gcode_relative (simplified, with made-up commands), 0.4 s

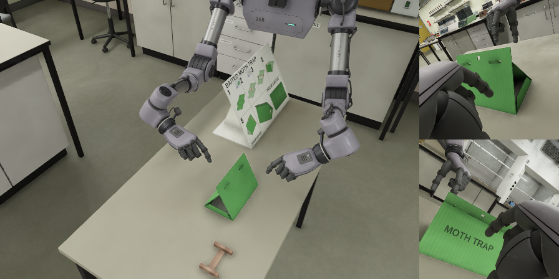R 642 -80 97, 8 48 -87, 34 81 48, 54, tips 16 -1 125, 25 94 126, 5 43 75, -11 40 66, -27 37 60. L 577 194 83, -5 -32 -95, -60 77 -23, 54, tips 15 0 124, 25 -94 126, 5 -43 74, -11 -40 66, -27 -37 60. Base. Camera 1385 276 921, -69 -29 -67, -40 92 1

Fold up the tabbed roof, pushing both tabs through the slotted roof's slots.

T1 G91 G1 X-0.7 Y-1.3 Z0.6 A0.0 B0.0 C0.0 S54.8
T2 G91 G1 X-1.9 Y0.6 Z1.6 A0.0 B0.0 C0.0 S54.1
